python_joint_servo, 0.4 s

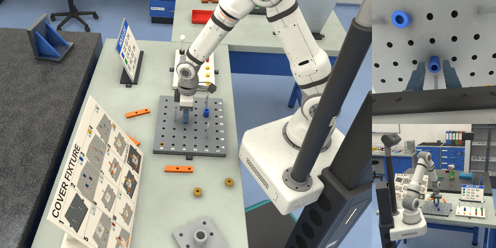R joints -46 30 123 0 27 -16, 360 313 903, 0 0 -100, -89 46 0, 31. Torso joints 543. Base. Camera -497 772 1816, 63 -34 -70, -44 -90 4
arm.servo_j([-0.806, 0.527, 2.150, 0.000, 0.463, -0.281])
arm.gripper.move(0.031)
torso.move(0.543)
base.move(0.000, 0.000, 0.000)

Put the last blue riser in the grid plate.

arm.servo_j([-0.644, 0.477, 2.074, 0.001, 0.589, -0.444])
base.move(0.000, 0.000, 0.001)
